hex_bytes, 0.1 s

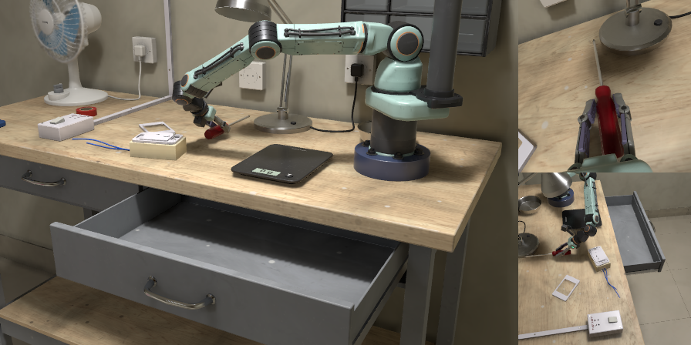R -108 433 1529, 37 62 69, 88 0 -48, 27. Camera 617, 0 35 94, 100 0 0

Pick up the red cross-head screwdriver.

8557FE76D88F7638B3FFF
